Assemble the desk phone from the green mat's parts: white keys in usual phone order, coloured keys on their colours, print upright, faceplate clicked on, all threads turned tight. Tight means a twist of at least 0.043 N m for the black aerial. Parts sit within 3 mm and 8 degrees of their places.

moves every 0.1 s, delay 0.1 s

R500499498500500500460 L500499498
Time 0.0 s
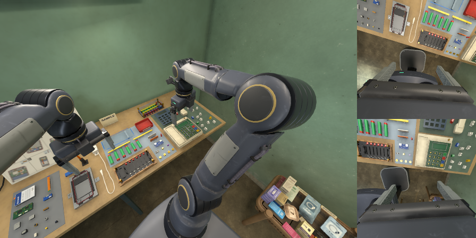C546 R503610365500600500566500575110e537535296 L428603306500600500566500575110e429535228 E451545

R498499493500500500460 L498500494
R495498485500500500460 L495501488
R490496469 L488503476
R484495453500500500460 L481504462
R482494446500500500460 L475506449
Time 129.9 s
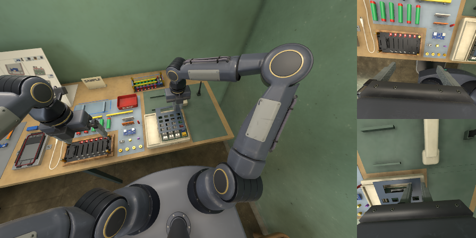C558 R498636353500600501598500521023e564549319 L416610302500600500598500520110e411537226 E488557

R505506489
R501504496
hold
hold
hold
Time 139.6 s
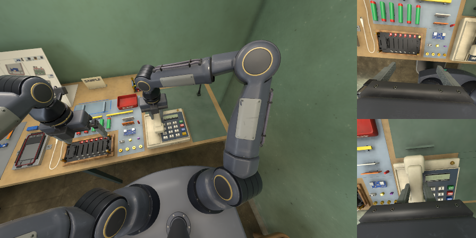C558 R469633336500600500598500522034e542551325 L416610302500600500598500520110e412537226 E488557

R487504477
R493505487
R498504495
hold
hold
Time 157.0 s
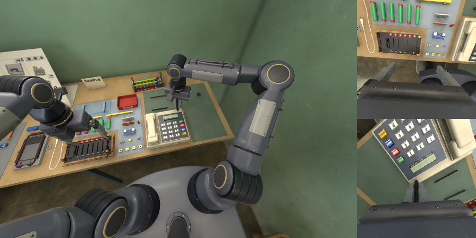C558 R496635358499600500411500546011e571570334 L416610302500600500598500520110e412537225 E488557

R501499499500558500500
R500499499500559500500e494485492
R500499499500559500500
R501499499500557500500
R501499499500558500500e493486491
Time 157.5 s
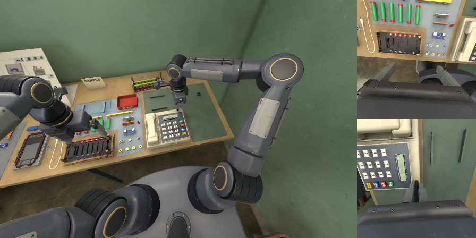C558 R496635358499600500497500600011e568561329 L416610302500600500598500520110e411537225 E488557

R501499499500558499500
R501500499500559500500
R501500499500557500500
R501500499500558500500e491489493
R501500499500558500500
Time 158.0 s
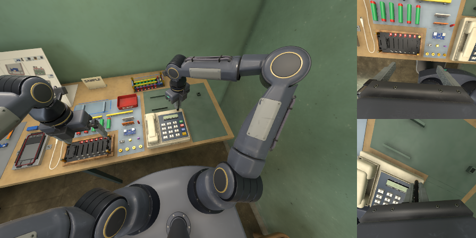C558 R496635358500600501585500552011e563554324 L416610302500600500598500520110e412537225 E488557

R501500499500558500500
R501500499500559500500e490491493
R501500499500558500500
R501500499499559500500
R501500499500559500500
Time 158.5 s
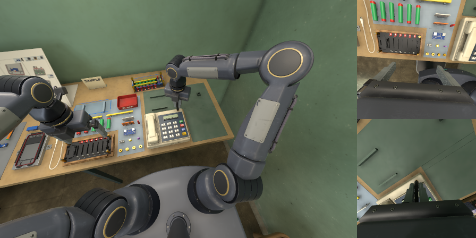C558 R496635358500600500588500452011e558548320 L416610302500600500598500520110e412537225 E488557

R501500499500559500500e490493494
R500500499500558500500
R501500499500557500500
R500500499500545500500
R500500499500529500510
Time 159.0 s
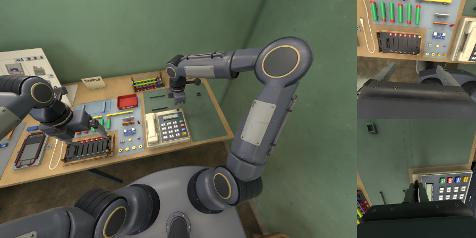C558 R496635358500600500508500400011e553544316 L416610302500600500598500520110e412537226 E488557

R501500499500515500507
hold
R500499500
R500499500500496500500
R500499499500476500500e506505505
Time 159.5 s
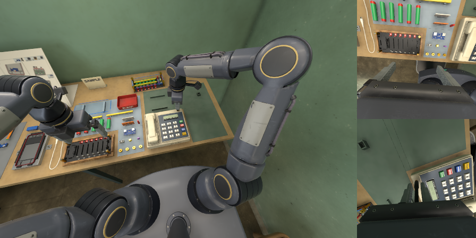C558 R496635358501600500497500400018e553544315 L416610302500600500598500520110e412537225 E488557

R501499499500455500500
R501499499500444500500
R500500499500442500500
R500500499500441500500e511510510
R501499500500442500500
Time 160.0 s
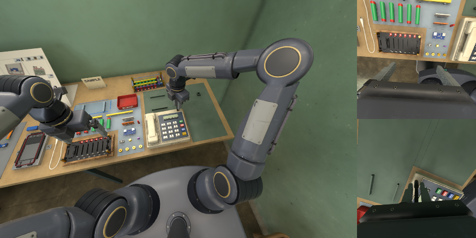C558 R496635358501600500578500438018e558547319 L416610302500600500598500520110e412537225 E488557

R501499500500441500500
R500500499500441500500
R500500499500441500500e510512510
R500499499500442500500
R501499500500441500500
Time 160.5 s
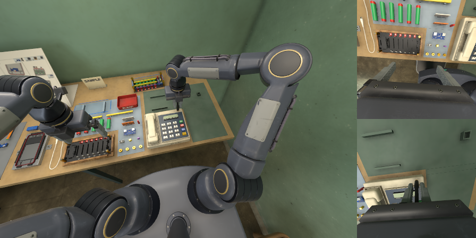C558 R496635358500600501592500538018e563553324 L416610302500600500598500520110e412537225 E488557

R500499499500442500500e509514510
R500500499500441500500
R500500499500442500500
R501499499500442500500e508515510
R500499499500441500500
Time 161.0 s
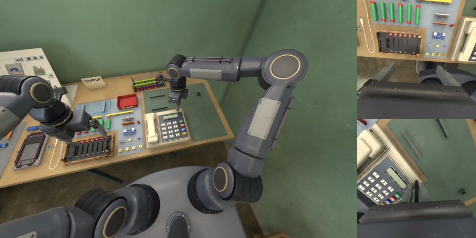C558 R496635358500600500513500599018e567560328 L416610302500600500598500520110e412537225 E488557

R501500500500442500500
R500500499500442500500e506517510
R500500499500441500500
R500500499500441500500
R501499499500442500500e505517509
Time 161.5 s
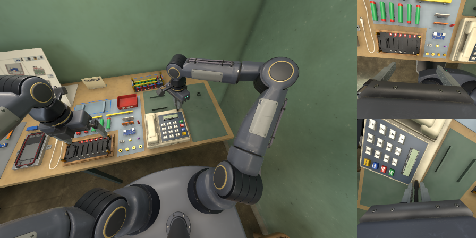C558 R496635358500600499420500560018e570568333 L416610302500600500598500520110e411537225 E488557

R501499499500442500500
R500500499500443500500
R500500499500445501500e502516508
R501500499500455500500
R501499499500470500500
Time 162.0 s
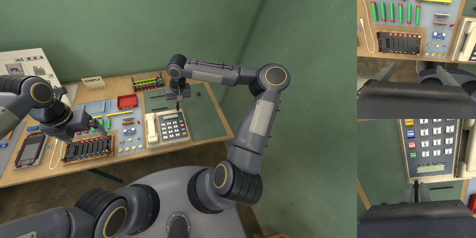C558 R496635358500600499406500467018e571576337 L416610302500600500598500520110e411537225 E488557

R500499499500485500500
hold
hold
R500499499500500500490
hold
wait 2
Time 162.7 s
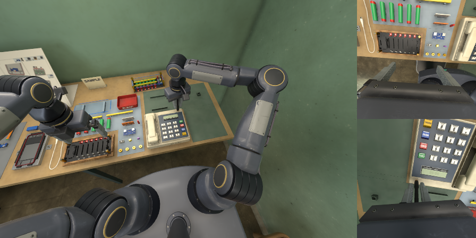C558 R496635358500600499411500454016e571577338 L416610302500600500598500520110e412537225 E488557

hold
hold
R500500499501504500500
R500500499501523500496e500496498
R500500499500545500500
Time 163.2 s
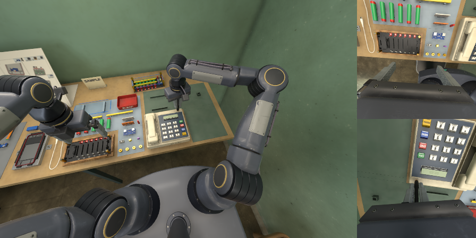C558 R496635358500600500406500467012e571576337 L416610302500600500598500520110e411537225 E488557

R500500499500556500500e498486493
R500500499500558500500
R500500499500559500500e497485492
R500500499500559500500
R500499499500559500500e496484492
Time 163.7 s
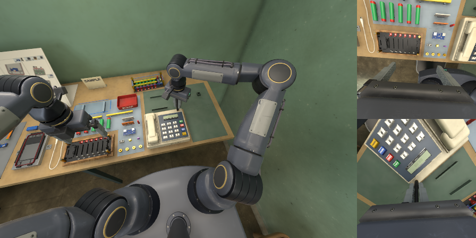C558 R496635358500600500423500563012e570568333 L416610302500600500598500520110e411537225 E488557

R500499499500559500500
R500499499500559500500
R500499499500558500500e494486491
R501499499500559500500
R501499499500558500500
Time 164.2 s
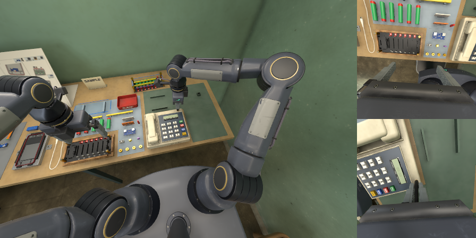C558 R496635358499600500518500598012e567560328 L416610302500600500598500520110e411537225 E488557

R501499499500558500500e492487492
R500499499500558500500
R500499499500559500500
R501499499500559500500e490489492
R501499499500558500500
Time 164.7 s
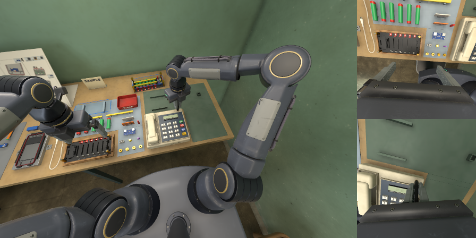C558 R496635358500600501594500533012e563553323 L416610302500600500598500520110e412537225 E488557

R501499499500558500500
R501499499500558500500
R501499499500559500500e490492494
R501499499500558500500
R501499499500558500500
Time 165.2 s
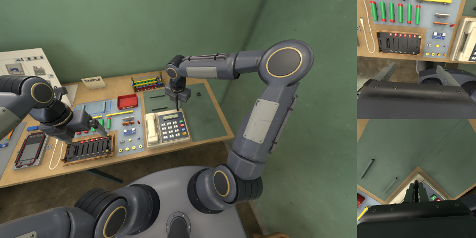C558 R496635358500600501575500434012e558547319 L416610302500600500598500520110e412537225 E488557

R500499499500558500500
R500499499500556500500e492494494
R500499499500543500500
R501499499500530500510
R501499499500515500506
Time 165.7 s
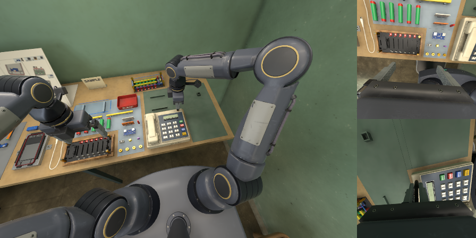C558 R496635358501600500499500400012e553544316 L416610302500600500598500520110e412537225 E488557

hold
hold
R500499500500496500500
R500499500500477500500
R500500499500455500500
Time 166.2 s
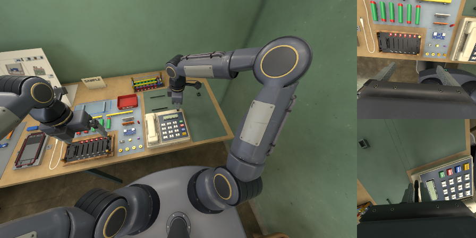C558 R496635358501600500508500400018e554544316 L416610302500600500598500520110e412537225 E488557

R501500499500444500500e511509508
R501500499500442500500
R501499499500441500500
R500499499500441500500
R500499499500442500500e510511510
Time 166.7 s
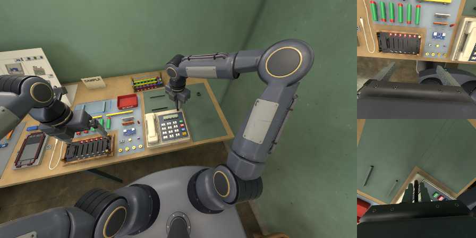C558 R496635358501600501590500456018e558548320 L416610302500600500598500520110e412537225 E488557

R500500500500441500500
R501500500500441500500
R500500499500441500500
R501499499500441500500e510513510
R500499499500441500500
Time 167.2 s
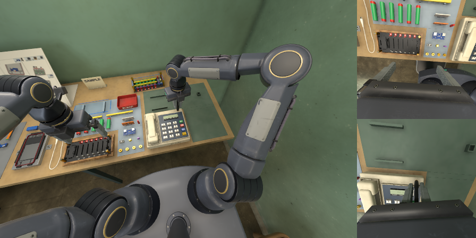C558 R496635358500600501582500557018e564554324 L416610302500600500598500520110e412537225 E488557

R500500499500442500500
R500500499500442500500e508515511
R501500499500443500500
R501499499500442500500
R500499499500441500500e506517510
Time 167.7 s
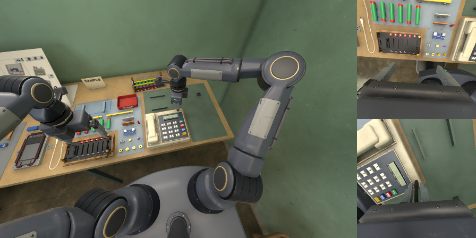C558 R496635358499600500492500600018e568561329 L416610302500600500598500520110e412537225 E488557

R500499499500441500500
R500500500500441500500e506518511
R500499499501441500500
R501500499500442500500e504517509
R501500499500442500500
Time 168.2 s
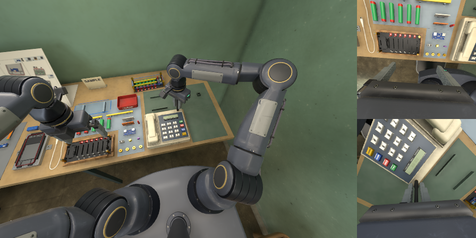C558 R496635358500600499409500541018e571570334 L416610302500600500598500520110e412537225 E488557

R500500499500442500500e503518509
R500499499500443500500
R500499499500456500500
R500499499500470500500
R500500499500485500500e501507503
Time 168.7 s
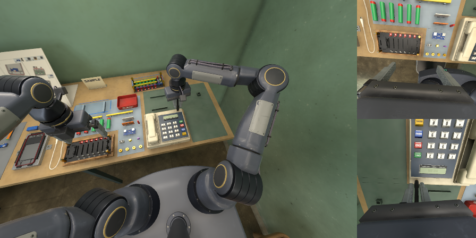C558 R496635358500600499409500458018e571577338 L416610302500600500598500520110e412537225 E488557

R501500499500495500500
hold
hold
R500499499500501500490
hold
hold
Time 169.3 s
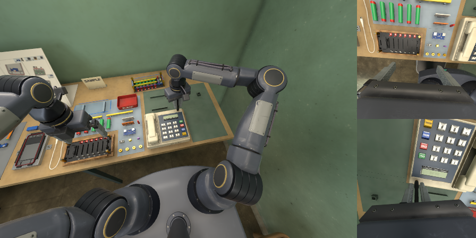C558 R496635358501600499411500454018e571578338 L416610302500600500598500520110e412537225 E488557

hold
hold
hold
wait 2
R500499500501503500500
R500500500501523500500
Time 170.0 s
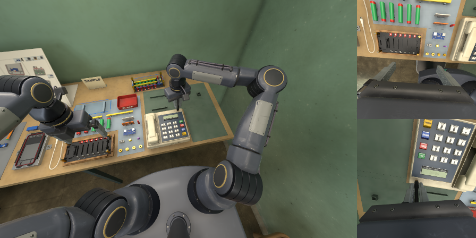C558 R496635358501600499411500455012e571578338 L416610302500600500598500520110e411537225 E488557

R500500500500545500500e500488494
R500500500500556500500
R500500500501557500500e498485492
R500500500501558500500
R500500500500558500500
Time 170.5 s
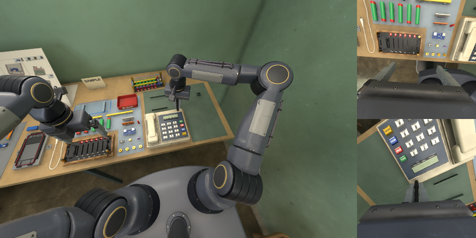C558 R496635358500600499407500536012e570570334 L416610302500600500598500520110e411537226 E488557

R501500500500559500500e496484492
R501500500500559500500
R501500499500558500500e494485491
R501500499500559499500
R501500499500559499500e492486491
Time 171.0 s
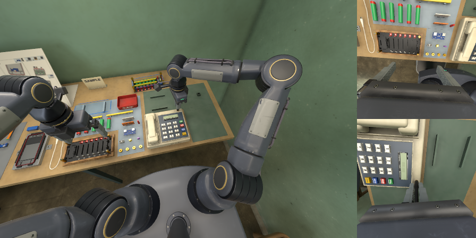C558 R496635358499600500485500599012e568561329 L416610302500600500598500520110e412537226 E488557

R501500499500559499500
R501500499500558500500
R501500499500557500500e492487492
R501500499500558500500
R501500499500559500500
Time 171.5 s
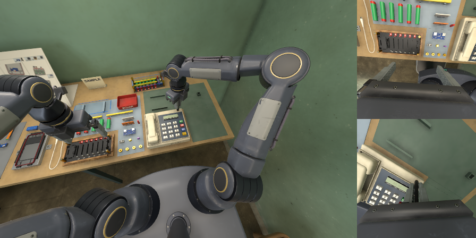C558 R496635358499600501579500562012e564554324 L416610302500600500598500520110e412537225 E488557

R501500499500559500500e490490493
R501500499500559500500
R501500499500558500500
R501500499500558500500
R500500499500558500500e491493494
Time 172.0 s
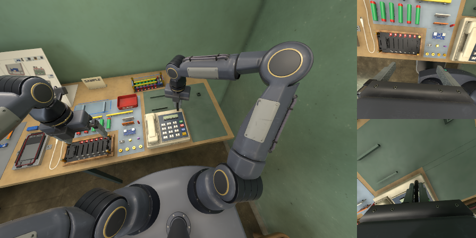C558 R496635358500600501592500461012e558548320 L416610302500600500598500520110e412537225 E488557

R500500499500558500500
R500500499500558500500
R500500499500556500500
R500500499500544500500
R500500499500529500510e497499499
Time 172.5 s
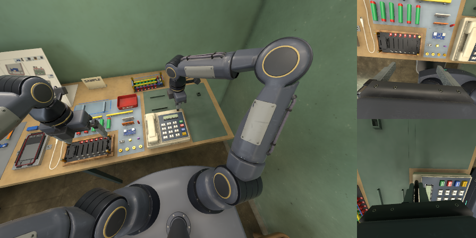C558 R496635358501600500514500401012e553544316 L416610302500600500598500520110e412537226 E488557

R500500499500515500506
hold
hold
R501499499500496500500
R501499499500476500500
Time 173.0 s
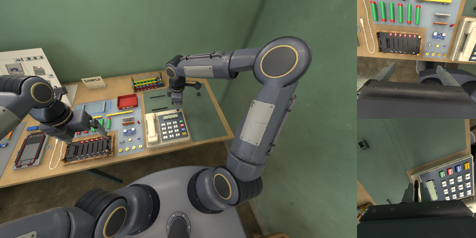C558 R496635358501600500496500400018e553544316 L416610302500600500598500520110e412537225 E488557

R501499500500455500500
R501500500500444500500
R500500500500442500500e511509509
R500499499500442500500
R501499499500441500500
